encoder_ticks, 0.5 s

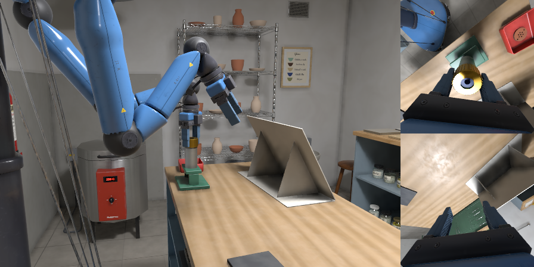R joints 11 2 140 -11 -110 43, 452 -329 315, 46 -28 -84, 81 52 27, 70. L joints -28 30 77 0 -107 -51, 548 -30 176, 0 0 -100, 98 19 0, 59. Torso joints 825. Base. Camera -271 -897 414, 70 70 -17, 70 -71 -1
2172,2067,3641,1920,794,2541,70,1733,2389,2920,2047,835,1463,59,825,0,0,2048

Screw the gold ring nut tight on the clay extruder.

2171,2067,3640,1919,794,2542,70,1734,2390,2918,2048,837,913,49,825,0,0,2048
